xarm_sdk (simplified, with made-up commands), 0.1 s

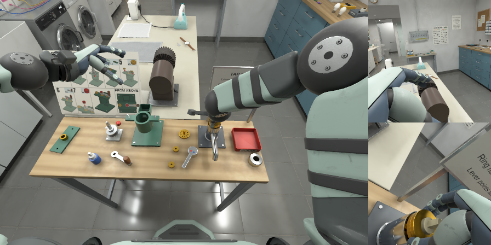R 526 -121 121, 0 1 -100, 92 -39 -1, 41, tips 14 12 104, 20 65 105, 5 67 105, -8 34 52. L 526 183 373, 24 -73 -64, -97 -10 -24, 81, tips 13 11 103, 20 -89 104, 5 -89 105, -8 -34 55. Base. Head 0 53. Camera 128 4 644, 60 0 -80, 0 -100 0
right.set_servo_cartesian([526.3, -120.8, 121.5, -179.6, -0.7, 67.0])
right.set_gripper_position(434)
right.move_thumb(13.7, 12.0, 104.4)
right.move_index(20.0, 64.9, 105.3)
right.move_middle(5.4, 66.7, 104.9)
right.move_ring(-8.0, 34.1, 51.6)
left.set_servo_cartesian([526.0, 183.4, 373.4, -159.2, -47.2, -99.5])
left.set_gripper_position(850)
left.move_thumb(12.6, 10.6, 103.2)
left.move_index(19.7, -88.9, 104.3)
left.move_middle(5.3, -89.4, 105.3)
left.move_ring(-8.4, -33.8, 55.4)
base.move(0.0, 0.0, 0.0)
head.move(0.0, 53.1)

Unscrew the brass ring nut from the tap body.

right.set_servo_cartesian([525.5, -121.3, 121.8, -180.0, -0.7, 93.5])
right.set_gripper_position(277)
right.move_thumb(13.5, 31.6, 100.3)
right.move_index(19.0, 54.3, 103.3)
right.move_middle(5.4, 55.0, 101.9)
right.move_ring(-8.0, 34.1, 50.1)
left.set_servo_cartesian([526.5, 182.3, 373.4, -159.2, -47.1, -99.5])
left.move_thumb(12.6, 10.3, 103.3)
left.move_index(19.3, -89.0, 104.3)
left.move_middle(4.9, -89.5, 105.3)
left.move_ring(-8.6, -33.8, 55.2)
base.move(-0.2, 0.0, 0.0)
